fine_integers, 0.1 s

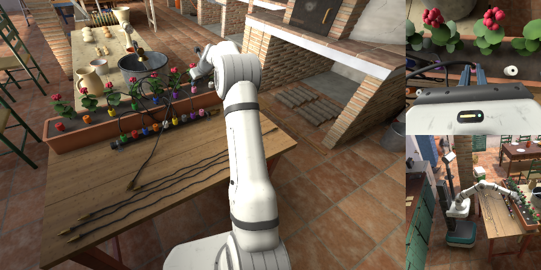R 844 -29 968, 54 23 -81, 39 -92 0, 13. Base. Camera 2 131 1446, 68 -16 -71, -23 -97 0
84356,-2911,96788,-28163,-5752,-9098,1316,0,0,0

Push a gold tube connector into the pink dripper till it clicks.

84397,-2812,96158,-28165,-5747,-9084,0,-10,-2,-5
